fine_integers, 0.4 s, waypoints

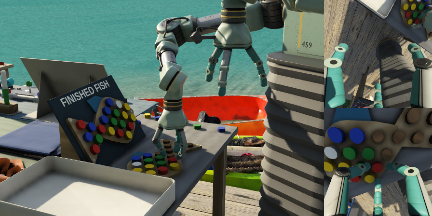R 422 -290 50, 0 0 -100, -88 48 -1, 43, tips 0 -29 146, 26 15 146, -25 15 146. L 452 -7 341, 0 0 -100, 0 -100 0, 142, tips 0 82 147, 71 -41 147, -71 -41 147. Base. Camera 1198 738 601, -56 -78 -30, -81 58 -1
42164,-28962,4977,-16065,26970,-77,4271,0,-2885,14600,2579,1482,14626,-2536,1501,14598,45220,-670,34096,-31402,-7,21,14210,0,8201,14657,7109,-4104,14653,-7110,-4105,14652,0,0,0

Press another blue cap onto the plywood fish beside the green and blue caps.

27758,-34873,5290,-15818,27099,-76,4424,0,-3015,14677,2590,1474,14637,-2600,1522,14614,45211,-745,34021,-31396,-7,31,14210,0,8202,14656,7110,-4105,14652,-7110,-4105,14652,8,3,4
